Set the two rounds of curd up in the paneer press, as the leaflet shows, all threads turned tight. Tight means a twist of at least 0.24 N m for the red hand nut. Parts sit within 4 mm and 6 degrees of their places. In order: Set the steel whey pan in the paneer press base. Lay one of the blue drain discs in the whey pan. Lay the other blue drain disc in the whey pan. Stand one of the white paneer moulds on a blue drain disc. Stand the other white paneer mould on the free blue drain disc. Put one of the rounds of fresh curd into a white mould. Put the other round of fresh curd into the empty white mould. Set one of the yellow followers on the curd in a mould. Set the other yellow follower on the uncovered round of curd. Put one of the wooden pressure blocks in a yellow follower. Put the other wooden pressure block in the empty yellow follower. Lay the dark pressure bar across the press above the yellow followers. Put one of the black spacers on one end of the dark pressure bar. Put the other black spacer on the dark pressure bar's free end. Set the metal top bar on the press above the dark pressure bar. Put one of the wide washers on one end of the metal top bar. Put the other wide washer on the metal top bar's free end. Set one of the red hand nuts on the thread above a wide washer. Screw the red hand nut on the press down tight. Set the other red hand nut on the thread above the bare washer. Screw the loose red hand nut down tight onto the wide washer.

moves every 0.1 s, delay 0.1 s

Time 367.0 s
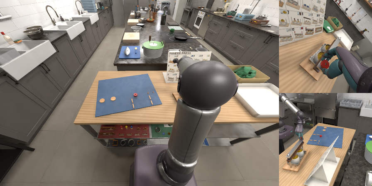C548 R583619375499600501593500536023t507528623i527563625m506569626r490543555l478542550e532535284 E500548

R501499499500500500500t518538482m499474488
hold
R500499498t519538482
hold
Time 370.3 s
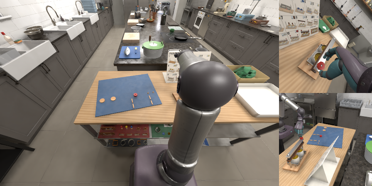C548 R583611376500600501595500531045t515516625i523577625m507577625r490540566l479539560e531534282 E500548

R449507504500484500500
R441517505500482500500
R437523506500480500500
R436526506500479500500
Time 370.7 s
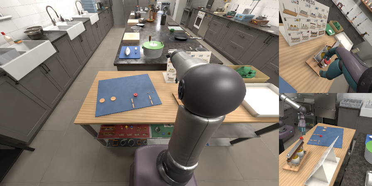C548 R569611378500600501589499546045t515516625i523577625m507577625r490540566l479539560e531533278 E500548

R436527505500478501500
R436527505500478501500
R436527505500477501500
R436527506500477500500
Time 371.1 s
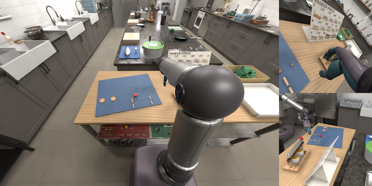C548 R548620380500600501576500565045t515516625i523577625m507577625r490540566l479539560e529533277 E500548

R436527505500477500500
R436527505500477500500
R436528505500477501500
R436527506500478501500
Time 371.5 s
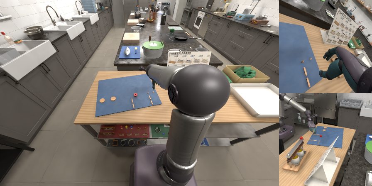C548 R528629382500600500557500582045t515516625i523577625m507577625r490540566l479539560e526534280 E500548

R436527506500479501500
R437528506500480500500
R438530505501480500500
R445532504501482500500
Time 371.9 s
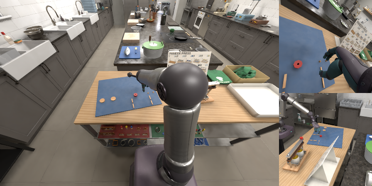C548 R507637384500600500536500593045t515516625i523577625m507577625r490540566l479539560e520537286 E500548

R453533503500485501500
R468529502500490501500
R482523501500494501500
R492514500
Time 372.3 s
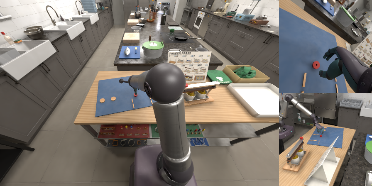C548 R492647385500600500520500598045t515516625i523577625m507577625r490540566l479539560e514541292 E500548

hold
hold
hold
hold
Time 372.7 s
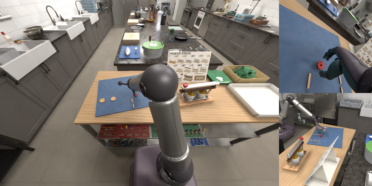C548 R489652386500600500516500599045t515516625i523577625m507577625r490540566l479539560e511543294 E500548

R501503499
R501507499
R501514500
R502518500
R502518500
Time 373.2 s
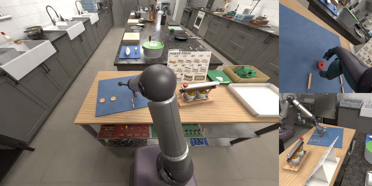C548 R489654386500600500516500599045t515516625i523577625m507577625r490540566l479539560e510544295 E500548

R502515500500501499500t500505500i500496500m500495500
hold
Rt500505500i500496500m500495500
Rt500505500i500496500m500495500
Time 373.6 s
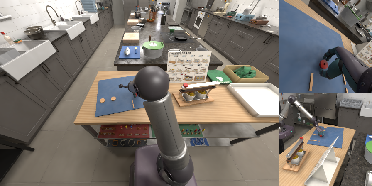C548 R489659386500600500517500599038t515520625i523573625m507573625r490540566l479539560e507546297 E500548

R501500499t500505499i500496500m500495500
Rt500505499i500496500m500495500
Rt500501500i500496500m499500500
Rt500504499i500499500m499498499
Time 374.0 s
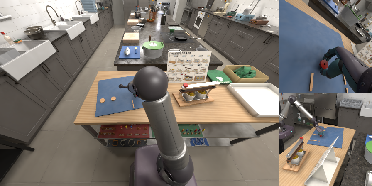C548 R489659386501600500517500599031t515524624i523570625m507569626r490540566l479539560e506546297 E500548

Rt501511498i500497499m500495498r500501498l500501498
R501498499t502518495i499494498m500492497r500500497l501500497
R501493499i499493498m500492497r500500497l501500497
R503485499t501517496i499492498m500491497r500500497l501500497
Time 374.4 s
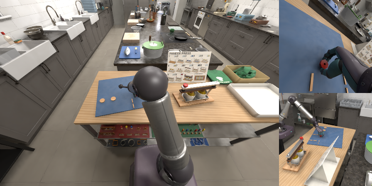C548 R489659386501600500517500599028t515525624i524569625m506568625r490540564l479539558e506546297 E500548

R512472499500496501500t501516496r500500497
R525462499500492501500r500500497l500500498
R541457500500487501500r500500497l500500498
R553457500500483500500
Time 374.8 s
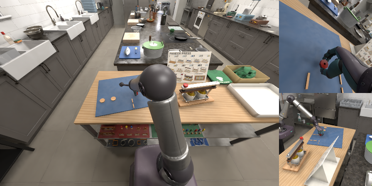C548 R492653386500600500514500599028t515526624i524569625m507568625r491540561l479539555e513543295 E500548

R561460500500480500500r500501497l500501498e564483482
R563462500500479500500e560487480
R563463501501478500500e554491480
R563465501501478500500r499501499l500501499e548495482
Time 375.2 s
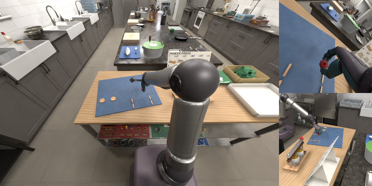C548 R509640386500600499495501600028t515526624i524569625m507568625r491541557l479540552e532537289 E500548

R564464501501477500500e545498484
R565463501501476500500
R566463501501474500500r500501499l500501499
R567463501501474500500
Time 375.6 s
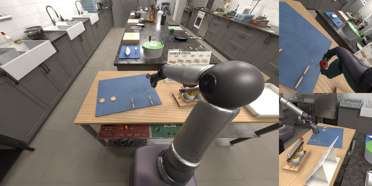C548 R529629387500600499471501596028t515526624i524569625m507568625r490541557l479541551e547535284 E500548

R568463500500474501500
R568463500500474501500
R568463500500474500500
R568464500500475500500
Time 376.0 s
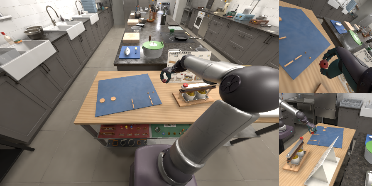C548 R550617388500600500445500584028t515526624i524569625m507568625r490542556l478542551e559538283 E500548

R568464500500476500500
R568465499500478500500
R566470499500479500500
R562477499500480500500
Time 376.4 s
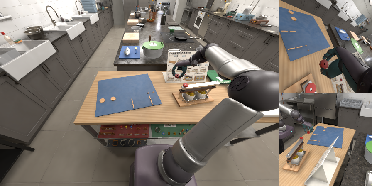C548 R571606388500600501425500566028t515526624i524569625m507568625r490542556l478542551e571544288 E500548

R549489499499484500500
R533500499499489500500
R517506499
hold
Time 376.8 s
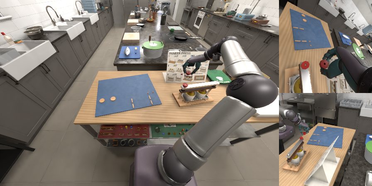C548 R588601388500600500414500550028t515526624i524569625m507568625r490542556l478542551e580553296 E500548

hold
hold
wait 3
R498499499
hold
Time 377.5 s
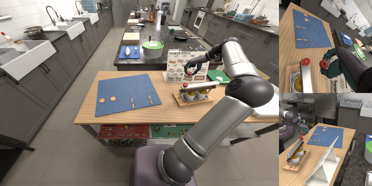C548 R590602388500600500413500549028t515526624i524569625m507568625r490542556l478542551e582555297 E500548

hold
hold
hold
B500498500
B500491500
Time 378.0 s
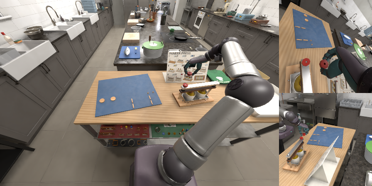C548 R589602388500600500413500549028t515526624i524569625m507568625r490542556l478542551e581554297 E500548

B500479500
B500465500
B501453501
Rt503516496i498491498r500501500 B501445501
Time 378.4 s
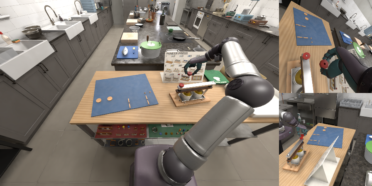C548 R590602388500600500413500549028t515526624i524569625m507568625r490542556l478542551e580554297 E500548

B501440501
B500437500
B500437500
B501441500
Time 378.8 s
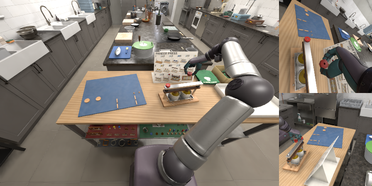C548 R589602388500600500413500549027t516526624i523569625m507567625r490543556l478542551e578554297 E500548

B501449501
B501459501
B500470500
Rt500516496m500493498 B500483500
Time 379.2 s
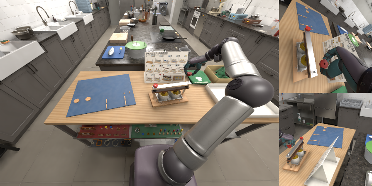C548 R589602388500600500413500549027t516526624i523569625m507567625r490543556l478542551e579554297 E500548

hold
hold
hold
hold
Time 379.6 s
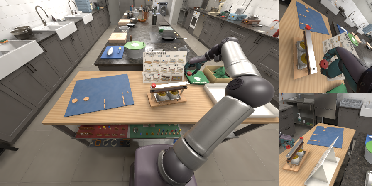C548 R589602388500600500413500549027t515526624i523569625m507568625r490543556l478542551e582554297 E500548

hold
hold
hold
R500504499
R501509498
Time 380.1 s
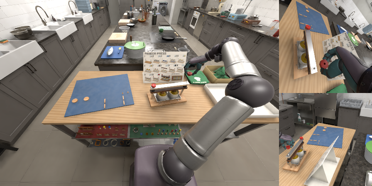C548 R589602388500600500413500549027t515526624i523569625m507568625r490543556l478542551e581554297 E500548

R501513498
R501514498
R501510498
hold
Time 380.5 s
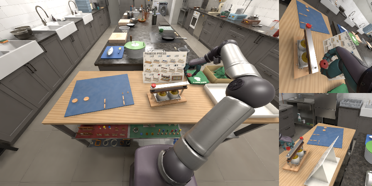C548 R590606388500600500413500549027t515526624i523569625m507568625r490543556l478542551e582555297 E500548

hold
R499500499
hold
hold
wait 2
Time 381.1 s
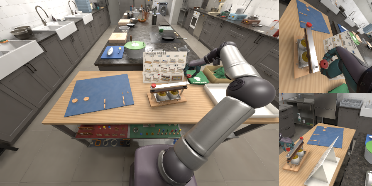C548 R590607388500600500413500549027t515526624i523569625m507568625r490543556l478542551e582555297 E500548

R499501498
R500502498
R500504497
R500505497
R500506497
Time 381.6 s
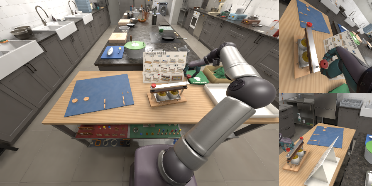C548 R590608388500600500413500549027t515526624i523569625m507568625r490543556l478542551e582555296 E500548

R500506497
R500506497
R500507497
R500507498
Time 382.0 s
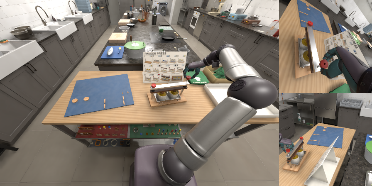C548 R590610387500600500413500549027t515526624i523569625m507568625r490543556l478542551e583555296 E500548

R500507498
R500507498
R500506498
R500506498
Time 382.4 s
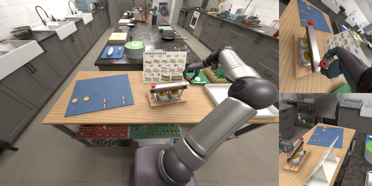C548 R590613387500600500413500549027t515526624i523569625m507568625r490543556l478542551e583555295 E500548

R500506498
R499507499
R499507499
R499507499
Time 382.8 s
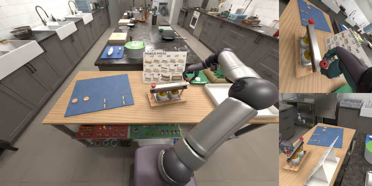C548 R590615387500600500413500549027t515526624i523569625m507568625r490543556l478542551e584555295 E500548

R499507499
R499506499
R499505499
R499503499
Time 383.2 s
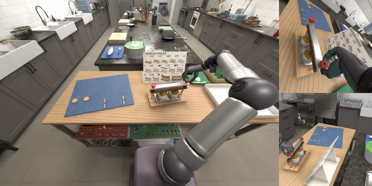C548 R590618387500600500413500549027t514526624i523568625m507567625r490543556l478542551e584555295 E500548

hold
hold
R499501499500523500500
R499501499500546500500t503516496
R499501498500564500500
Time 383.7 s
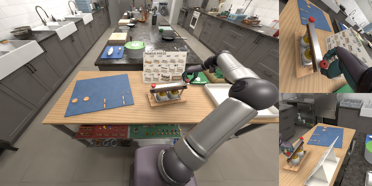C548 R590618387500600500415500552027t514525624i523568625m507567625r490543556l478542551e583555295 E500548

R500501497500571500500
R500501497501570500500
R499501497501567499500
R499501497501562499500
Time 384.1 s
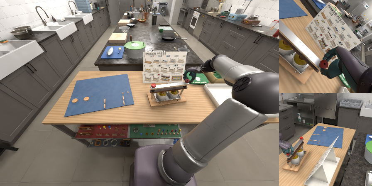C548 R591618387500600499461501592027t514525624i523567625m507567625r490543556l478542551e569542285 E500548

R499501497501558499500
R499501497501554500500
R498501497501553500500
R498501497501553500500
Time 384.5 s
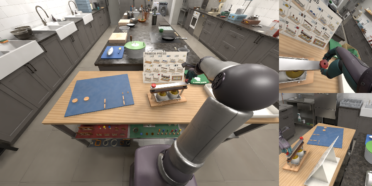C548 R591618387500600499527501596027t513526624i523568625m507567625r490543556l478542551e551536284 E500548

R498501498501554499500
R498501498500559499500
R498501498500566498500
R498501499500571498500
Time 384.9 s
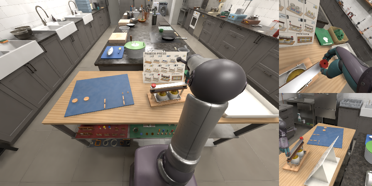C548 R591618386498600500580501560027t514527624i523569625m507568625r490543556l478542551e539537290 E500548

R498501499499574498500
R498501499499575499500
R498501499499573499500t503512497i499493498m499494498
R497501499499555499500t501505499i500497499m500498499
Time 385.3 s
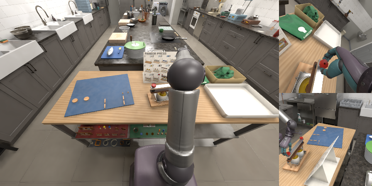C548 R591618386499600501599501486027t514526624i523569625m507567625r490543556l478542551e532546307 E500548

R498501499499530500500t500499500i500501500m500501500
R499501499500494500500t500497500i500503500m501503500e501496495
R500500499500463500500t500495500i499504500m500504500
R500499499500441500500t500493500i500506500m500507500r500499502l500499501
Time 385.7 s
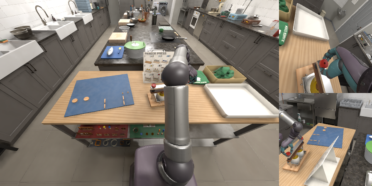C548 R590619386500600500584500446030t514525624i523571625m507569625r490543556l478542551e532554317 E500548

R500499499500430500500t501495500i500504500r500498506l501498505
R500499500500426500500i501501500m500503500r500499504l500498504
R500499500500426500500l501498504
R500499499501432499500m500499500r500500502l500499504
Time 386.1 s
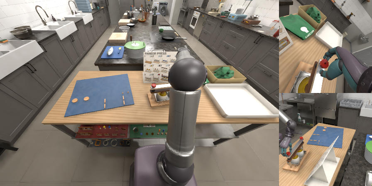C548 R590619386499600499599501512042t515519624i523576625m507576625r490541561l479540555e533542301 E500548

R500498499502438499500
R500498499502443499500r500500502l500500503
R501498499502446499500r500500502
R502498499501448500500
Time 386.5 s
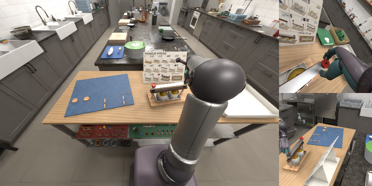C548 R590619387499600498567502574042t515518624i524575625m507575625r490541563l478539559e542536288 E500548

R502497499502448500500r500500502
R502497499502445500500
R502496499502442501500r500499501
R501497500502436501500r500499501
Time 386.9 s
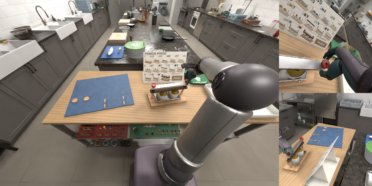C548 R590619386501600498516502599042t515518624i524575625m507575625r490541565l478539559e555537283 E500548

R501497500502431502500t500503500i500497500m500497500
R501497500501428502500t500504500i500496500m500495500
R502497499501428502500i500496500
R502498498501444502500t500504500i500496500m500495500
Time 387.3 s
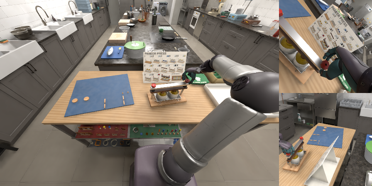C548 R590619387502600499456502590039t515520624i524574625m507573625r490540566l478539559e573544287 E500548

R502499498501468502500t499499500i500496500m500495500
R500499498500503501500i500496500m500495500
R499499498500535501500i500496500m499500500
R500499498500557500500i500496500
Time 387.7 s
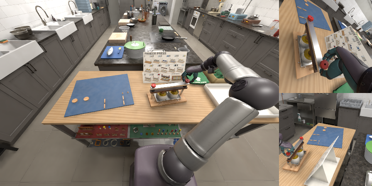C548 R590619387501600500415500553032t515521624i524568625m507568625r490540566l478539559e582553294 E500548

R500499498500568500500i500496500m500501500
R501499498501570500500t500502500i499500500m500499500
R501499498501568500500t501509499i499498499m500496499r500500499l501500499
R502499498501563500500t501515497i499495498m500492497r500500497l501500497
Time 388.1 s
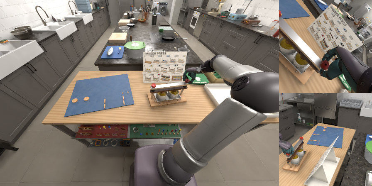C548 R590619387500600498466502594032t515520624i524565625m506568625r490540566l478539559e569542285 E500548

R502498498501558499500t501516497i499493498m500491497
R501498498501555499500t501513497i499492498m500490497r500500497l501500497
R501498498501553499500r500500497l501501497
R501498498501553499500t500512497m499489496
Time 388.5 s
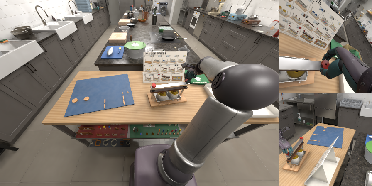C548 R590619387499600499531502595027t516525624i524565625m507569626r490540563l479539556e552536284 E500548

R501498498501553499500r500500497l500500498
R501498497500558498500l500500498
R501498497500564498500r499501497e469516539
R501498497499570498500
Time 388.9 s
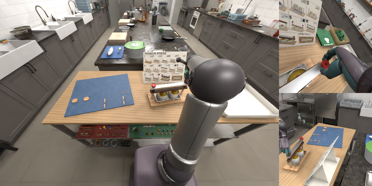C548 R590619387498600500578501562027t516525624i524566625m506569626r491540559l479539553e539537290 E500548

R500498497499574498500l500501499
R500498497499575499500
R499498497499574499500t498511498i498492498m500491497r500501499
R498498497499558499500t499505499i499497499m500496499
